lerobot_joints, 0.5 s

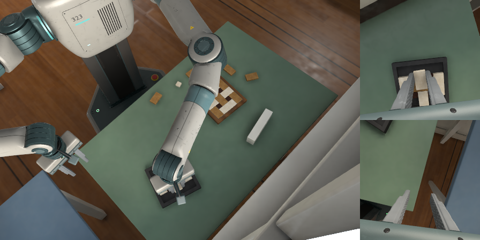R joints 101 63 -102 129 -88 85 -133, 465 -318 110, 0 0 -100, 32 -95 0, 51. L joints 92 -1 -103 59 99 -79 -125, 700 -68 51, -1 0 -100, -6 -100 0, 28. Torso joints 609. Base. Camera 951 -110 1096, -40 16 -90, 54 84 -8
{"right_j1.pos": 100.9, "right_j2.pos": 63.2, "right_j3.pos": -102.2, "right_j4.pos": 129.2, "right_j5.pos": -88.3, "right_j6.pos": 85.0, "right_j7.pos": -132.9, "right_grip.pos": 40, "left_j1.pos": 91.8, "left_j2.pos": -0.9, "left_j3.pos": -103.4, "left_j4.pos": 58.8, "left_j5.pos": 98.9, "left_j6.pos": -79.5, "left_j7.pos": -125.0, "left_grip.pos": 22, "t1.pos": 608.9, "forward.pos": 0.0, "left.pos": 0.0, "turn_left.pos": 0.0}

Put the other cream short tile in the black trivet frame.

{"right_j1.pos": 100.9, "right_j2.pos": 63.2, "right_j3.pos": -102.2, "right_j4.pos": 129.2, "right_j5.pos": -88.2, "right_j6.pos": 84.9, "right_j7.pos": -132.9, "right_grip.pos": 40, "left_j1.pos": 90.5, "left_j2.pos": -2.1, "left_j3.pos": -103.7, "left_j4.pos": 56.1, "left_j5.pos": 97.6, "left_j6.pos": -78.8, "left_j7.pos": -128.0, "left_grip.pos": 18, "t1.pos": 609.0, "forward.pos": 0.0, "left.pos": 0.0, "turn_left.pos": 0.0}
